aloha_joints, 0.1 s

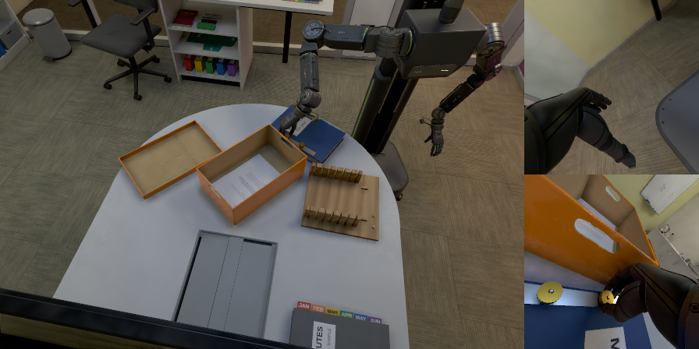R joints 102 126 -128 115 30 -60 88, 217 -611 815, 0 0 -100, 27 -96 0, 14, tips 11 25 104, 20 52 105, 5 51 105, -9 36 47, -18 35 43. L joints -26 42 -60 82 -69 -41 125, 106 245 502, 0 0 -100, -100 0 0, 81, tips 13 10 103, 18 -89 104, 3 -90 105, -11 -90 102, -24 -88 86. Torso joints 702. Base. Camera 1180 -835 1914, -57 7 -82, 10 100 1
[-0.455, 0.727, -1.043, 1.430, -1.211, -0.721, 2.173, 1.00, 0.013, 0.010, 0.103, 0.018, -0.089, 0.104, 0.003, -0.090, 0.105, -0.011, -0.090, 0.102, -0.024, -0.088, 0.086, 1.779, 2.198, -2.239, 2.008, 0.520, -1.048, 1.536, 0.18, 0.011, 0.025, 0.104, 0.020, 0.052, 0.105, 0.005, 0.051, 0.105, -0.009, 0.036, 0.047, -0.018, 0.035, 0.043, 0.702, 0.000, 0.000, 0.000]

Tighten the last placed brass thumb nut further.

[-0.455, 0.727, -1.043, 1.431, -1.210, -0.721, 2.172, 1.00, 0.013, 0.010, 0.103, 0.018, -0.089, 0.104, 0.003, -0.090, 0.105, -0.011, -0.090, 0.102, -0.024, -0.088, 0.086, 1.798, 2.185, -2.248, 2.007, 0.521, -1.102, 1.589, 0.01, 0.023, 0.052, 0.092, 0.018, 0.040, 0.100, 0.005, 0.042, 0.101, -0.008, 0.036, 0.047, -0.018, 0.035, 0.043, 0.702, 0.000, 0.000, 0.000]
